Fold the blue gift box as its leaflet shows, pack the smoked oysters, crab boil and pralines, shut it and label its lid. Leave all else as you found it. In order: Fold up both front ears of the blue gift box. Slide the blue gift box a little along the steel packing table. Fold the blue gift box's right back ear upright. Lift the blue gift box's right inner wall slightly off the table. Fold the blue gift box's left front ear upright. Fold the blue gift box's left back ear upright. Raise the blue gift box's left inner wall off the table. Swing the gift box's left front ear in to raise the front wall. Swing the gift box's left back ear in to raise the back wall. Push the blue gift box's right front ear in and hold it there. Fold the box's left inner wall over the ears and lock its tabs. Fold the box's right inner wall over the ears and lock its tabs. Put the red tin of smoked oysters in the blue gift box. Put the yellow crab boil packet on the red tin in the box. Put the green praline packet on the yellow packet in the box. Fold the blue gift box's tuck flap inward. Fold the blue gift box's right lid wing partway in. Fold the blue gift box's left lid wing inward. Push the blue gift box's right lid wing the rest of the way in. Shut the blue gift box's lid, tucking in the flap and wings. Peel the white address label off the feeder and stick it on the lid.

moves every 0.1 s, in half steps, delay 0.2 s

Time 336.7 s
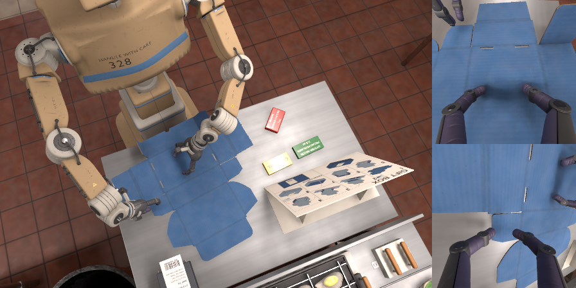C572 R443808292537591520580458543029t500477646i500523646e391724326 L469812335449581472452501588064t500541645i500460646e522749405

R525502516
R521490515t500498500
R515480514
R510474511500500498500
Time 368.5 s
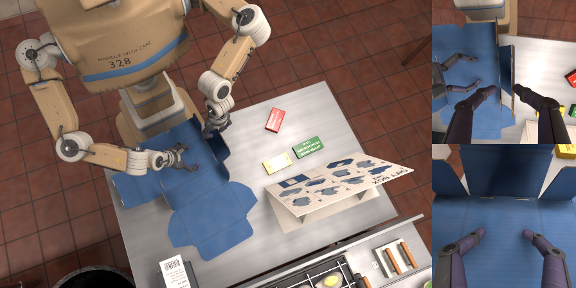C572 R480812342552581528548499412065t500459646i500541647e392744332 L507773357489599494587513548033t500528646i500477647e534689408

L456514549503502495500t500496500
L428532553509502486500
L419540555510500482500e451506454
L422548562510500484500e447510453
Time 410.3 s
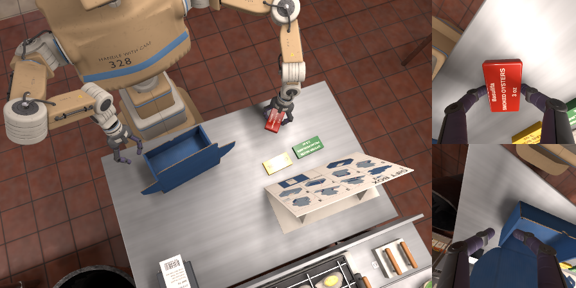C572 R429783334524590465565512575032t500475646i500524646e386685329 L568812383493598484592500461053t500535646i500465646e560713439

L498476501
L496450501
L494424501
L487414501
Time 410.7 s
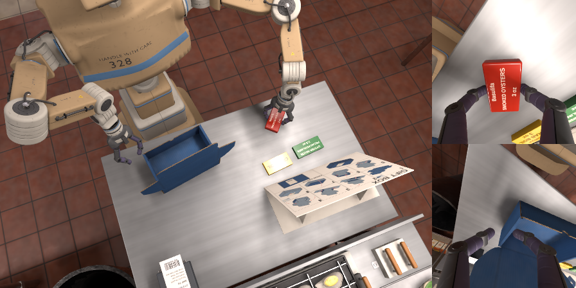C572 R429783334524590465566512575032t500475646i500524646e386685329 L568808383493598484592500461053t500535646i500465646e560711441

L462426495500500498500
L432446490499498498500
L411466487499496498500
L400472487499496498500e491482477
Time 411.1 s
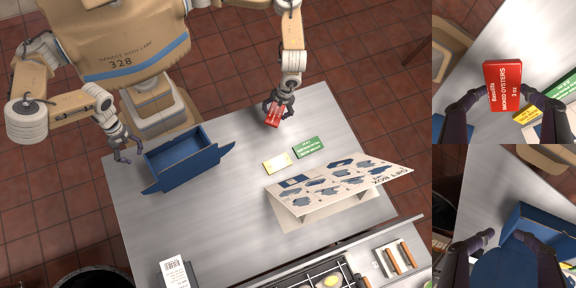C572 R429783334524590464566512575032t500475646i500524646e386684329 L561794382495598483592499462053t500535646i500465646e561704444

L396476486499496498500e487480466
L396476486499496498500
L396476486499496498500
L396476486499496498500
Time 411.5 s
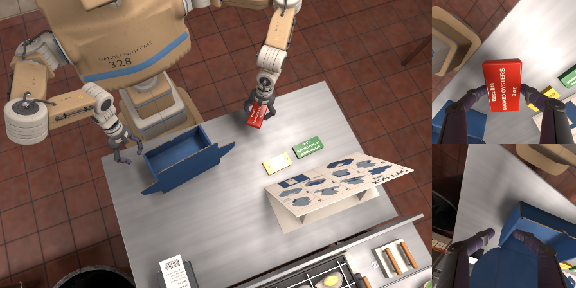C572 R429783334524590465566512575032t500475646i500524646e386684329 L541790379498598482593496465053t500535646i500465646e559700439

L394476486499496498500
L398478487499496498500
L396478486499496498500e451476427
L396476486499496498500e440472424
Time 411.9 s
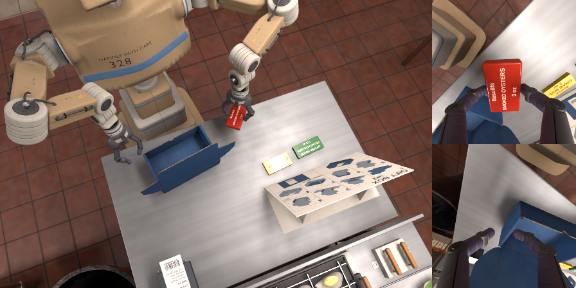C572 R429783334524590465566512575032t500475646i500524646e386684329 L520785375501598480594493467053t500535646i500465646e552697426

L397476484499496498500e431474424
L405478486499496498500e435478436
L436484493
hold
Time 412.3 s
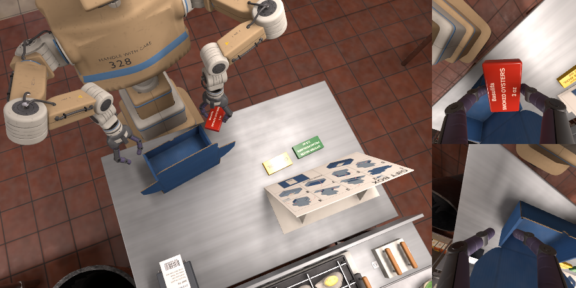C572 R429783334524590465566512575032t500475646i500524646e386684329 L499781372504598479595490470053t500535646i500465646e539691411

hold
hold
L500498502
B500500499
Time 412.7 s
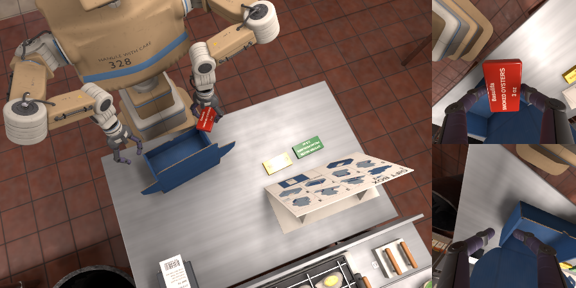C572 R429783334524590465566512575032t500475646i500524646e386685329 L497781372504598479595490471053t500534646i500465646e536691409

B500504492
B501512478
B502521461
B503528447
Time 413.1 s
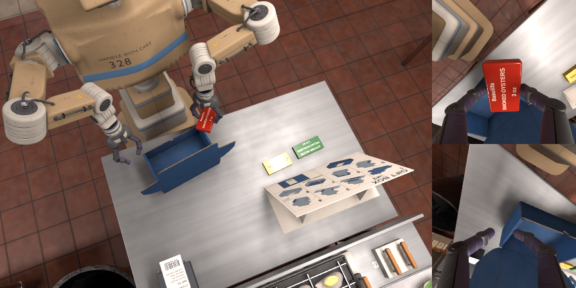C572 R427783335523590464568512573032t500475646i500524646e385685331 L496781370503598479594490468053t500534646i500465646e538691407

B503533437
B504537429
B504538425
B504538426
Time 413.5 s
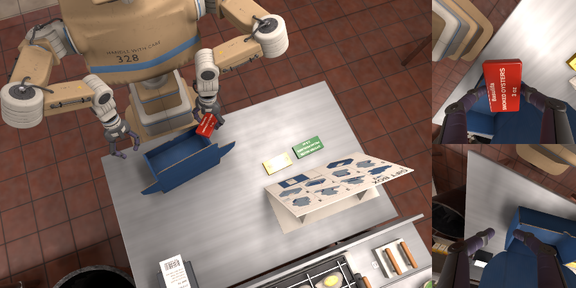C572 R423783342515590460581512558032t500475646i500524646e380685345 L497781363499598479586490450053t500534646i500465646e544691392

B503535433
B503531442
B502524455
B501516469
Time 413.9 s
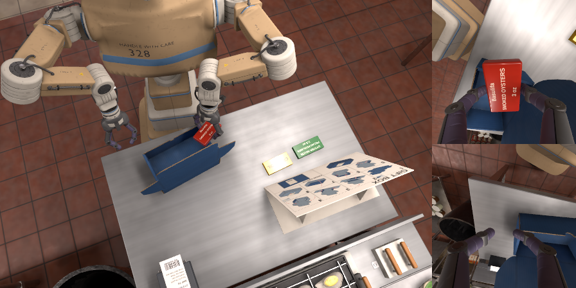C572 R419783349508590458590512542032t500475646i500524646e378685360 L496781356495598480575491435053t500534646i500465646e547691375

B501507485
hold
hold
hold
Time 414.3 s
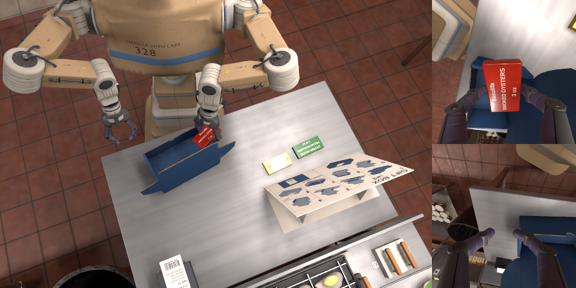C572 R418783350506590458592512538032t500475646i500524646e377685365 L496781354494598480572490432053t500534646i500465646e547691370

R501496502
hold
hold
hold
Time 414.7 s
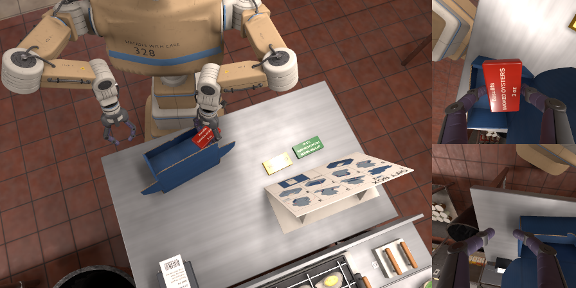C572 R418783350506590458592512538032t500475646i500524646e377684365 L496781354494598480573490432053t500534646i500465646e548691370

L469500483503512503500
L439504461505522503500
L424506449507528504500
L423506451507528504500
L423504451507528506500
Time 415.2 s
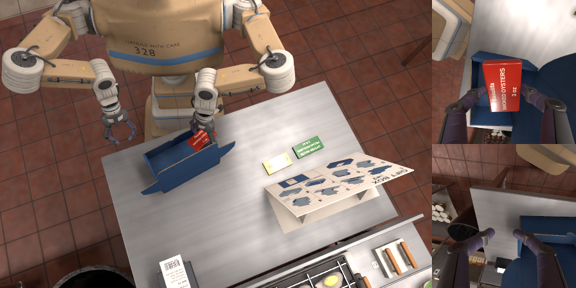C572 R418783350506590458592512538032t500475646i500524646e377684365 L488782349491598484566494425053t500534646i500465646e541693368

L428504455505526505500
L453502471503518505500
hold
hold
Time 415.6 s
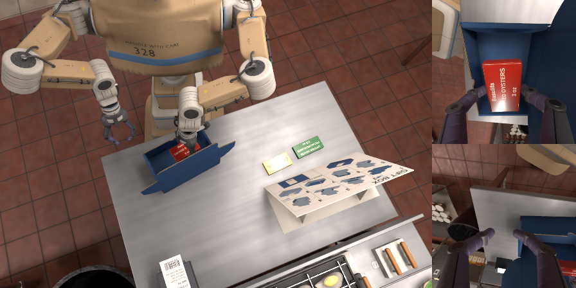C572 R418783350506590458592512538032t500475646i500524646e377684365 L472783339486599491550500414053t500535646i500465646e529696366

L503496503
L501502502
L502534500
L502568499
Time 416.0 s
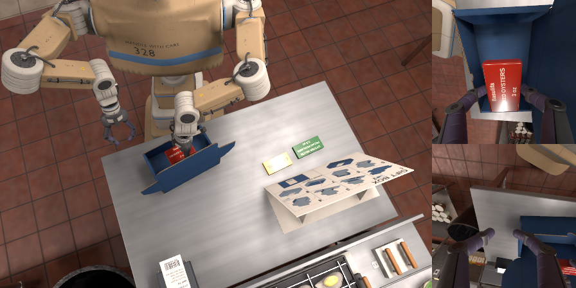C572 R418783350506590458592512538032t500475646i500524646e377684365 L471783339485598492549500413053t500535646i500465646e529697366

L502582499e490550491
L501578502
L501572504
L501566504
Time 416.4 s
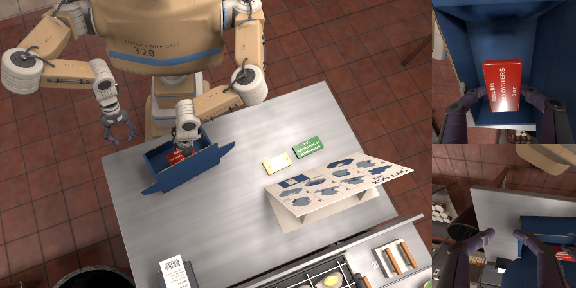C572 R418783350506590458592512538032t500475646i500524646e377684365 L472797338485599492549500413053t500535646i500465646e527706364

L500550502
L501534502t500493498i500511498
L501518502t500498500i500504500
Lt500501500i500499500
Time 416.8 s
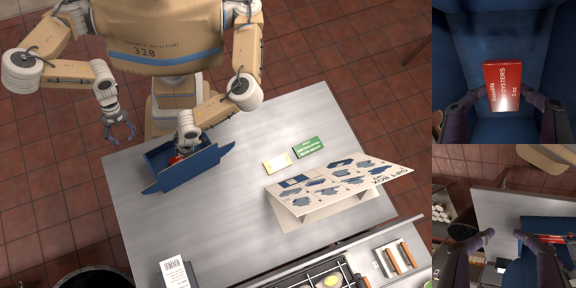C572 R418783350506590458592512538032t500475646i500524646e377684365 L471810338485598492549500413053t500535646i500465646e525714364

Lt500503500i500497500
Lt500505500i500495500
Lt500509500i500492500
Lt500509500i500491500
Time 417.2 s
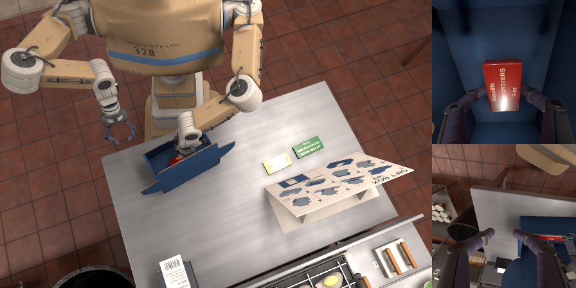C572 R418783350506590458592512538032t500475646i500524646e377684365 L471811338485598492549500413057t500537646i500463646e525715364

Lt500507500i500491501
Li500493501
Lt500499500i500494501
Lt500497500
